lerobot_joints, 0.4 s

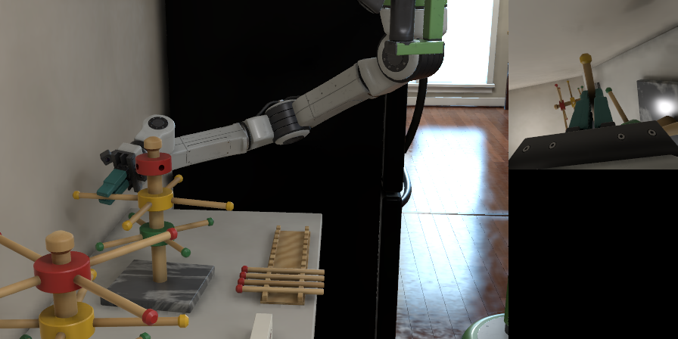R joints 58 59 -84 69 -57 42 11, 986 -26 203, 58 73 -37, -16 -35 -93, 11. Torso joints 453. Base. Camera 1016 1442 671, -22 -93 -28, -97 23 -1
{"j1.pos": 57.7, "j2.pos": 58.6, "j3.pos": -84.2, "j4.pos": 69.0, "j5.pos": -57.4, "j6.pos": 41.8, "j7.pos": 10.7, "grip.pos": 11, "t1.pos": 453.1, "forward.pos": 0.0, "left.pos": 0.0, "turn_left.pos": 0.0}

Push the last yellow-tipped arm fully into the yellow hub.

{"j1.pos": 56.0, "j2.pos": 71.7, "j3.pos": -93.1, "j4.pos": 71.9, "j5.pos": -65.7, "j6.pos": 41.1, "j7.pos": 26.9, "grip.pos": 0, "t1.pos": 452.8, "forward.pos": 0.2, "left.pos": 0.0, "turn_left.pos": 0.0}
